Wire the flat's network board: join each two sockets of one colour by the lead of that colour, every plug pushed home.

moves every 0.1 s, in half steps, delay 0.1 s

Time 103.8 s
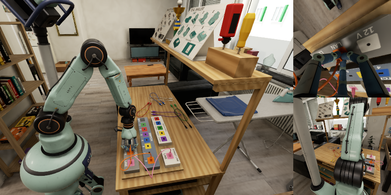C530 R481677394504597475578513561003t500489644i504503642m491508644e451534398

hold
hold
R501504498t500518489i483490486m522485483
R501506496t500506497i494496496m508494496
R501504496t500499500i501500500m499500500
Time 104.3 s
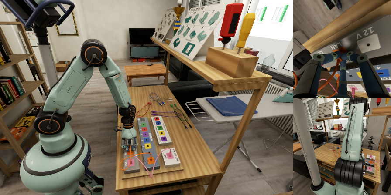C530 R481677394503597475578513561004t500488644i504503642m491509645e451534398

R501498498t500497500i502501500m497501500
R501490498t500495500i504502500m496502500
R501478498t500492501i511506502m492502501
R500464498t500491501i514508503m492502501
R498454500t500495501i510505503m494501501
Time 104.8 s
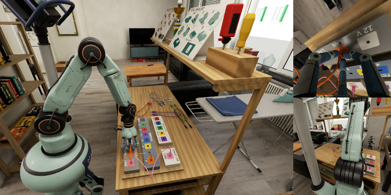C530 R482671393503597475578513561025t500478646i517510645m483511645e447531396

R498442500m497500501
R500434500t500500501i502500501
R500434500i501500501m499500501
R500434500500500502500
R500438500
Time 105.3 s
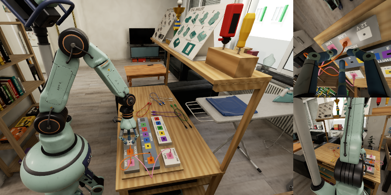C530 R482653393503597476578513562030t500477647i520511646m480511647e433522391

R500444500
R500452500500500500500
R500460500
R500474500
R500484500
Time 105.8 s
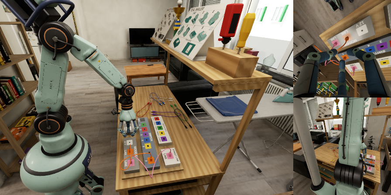C530 R482642393503597476578513562030t500477647i520511646m480511647e423517388

hold
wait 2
R500500500
hold
B500503500
B500509500
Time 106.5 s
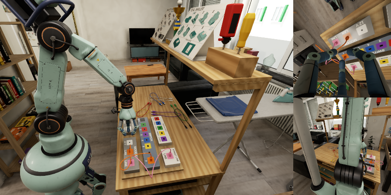C530 R482641393503597476578513562030t500477647i520511646m480511647e422517388

B500516500
B499522500
B499527499
B499531499
B499533499
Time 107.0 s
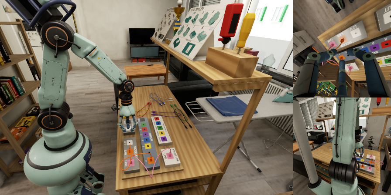C530 R480641404503597476578513562030t500477647i520511646m480511647e420517400

B499534500
B500535500
B500533500
B499530499
B499526499
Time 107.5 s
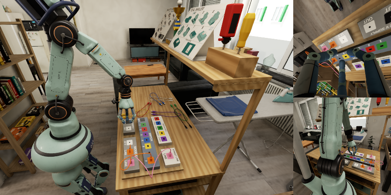C530 R476641422503597476578513561030t500477647i520511646m480511647e417517418

B499521500
B500515500
B500508500
hold
hold
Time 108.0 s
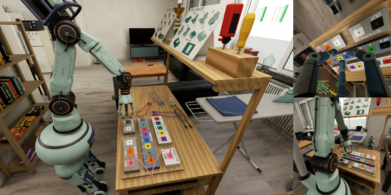C530 R475641431503597476578513561030t500477647i520511646m480511647e415517425

hold
hold
hold
R501494520501490504500
R501490541500480508500
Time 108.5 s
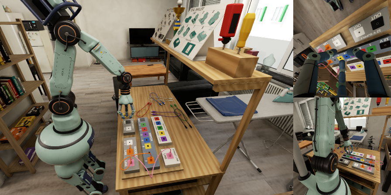C530 R475641430503597476577513562030t500477647i520511646m480511647e415517425

R501492559499470515500
R504496571499462521500
R506498579499456529500
R506500581499454533500
R506504579502456536500
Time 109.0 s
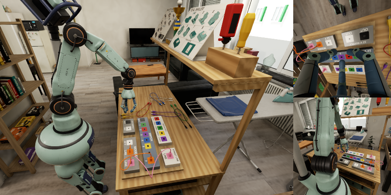C530 R475639448493596474549526583030t500477647i520511646m480511647e424522434

R504508577505456540500
R505510573507458539500
R504512569510460541500
R503514567512462542500
R503518567516462541500
